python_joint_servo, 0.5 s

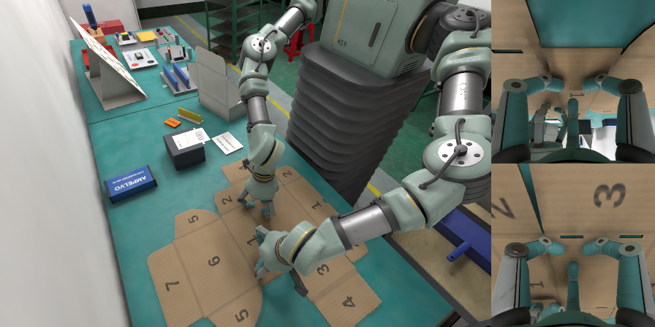R joints 77 -15 -117 52 -107 74 81, 495 126 2, 0 1 -100, -84 54 0, 29, tips 0 -22 132, 20 11 132, -19 11 132. L joints 74 38 -106 58 -77 66 17, 570 260 16, -1 -42 -91, 88 43 -21, 30, tips 0 23 132, 20 -11 132, -20 -12 132. Torso joints 410. Base. Camera 782 460 655, -39 -57 -72, -84 54 3
right.servo_j([1.338, -0.254, -2.040, 0.911, -1.869, 1.300, 1.406])
right.gripper.move(0.029)
right.move_thumb(0.000, -0.022, 0.132)
right.move_index(0.020, 0.011, 0.132)
right.move_middle(-0.019, 0.011, 0.132)
left.servo_j([1.298, 0.662, -1.857, 1.017, -1.337, 1.145, 0.292])
left.gripper.move(0.030)
left.move_thumb(0.000, 0.023, 0.132)
left.move_index(0.020, -0.011, 0.132)
left.move_middle(-0.020, -0.012, 0.132)
torso.move(0.410)
base.move(0.000, 0.000, 0.000)

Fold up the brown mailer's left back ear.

right.servo_j([1.347, -0.247, -2.037, 0.931, -1.867, 1.302, 1.411])
right.gripper.move(0.034)
right.move_thumb(0.000, -0.025, 0.135)
right.move_index(0.021, 0.011, 0.136)
right.move_middle(-0.022, 0.012, 0.135)
left.servo_j([1.541, 0.727, -2.018, 1.218, -1.553, 1.229, 0.516])
left.gripper.move(0.032)
left.move_thumb(0.000, 0.024, 0.132)
left.move_index(0.020, -0.012, 0.133)
left.move_middle(-0.020, -0.012, 0.133)
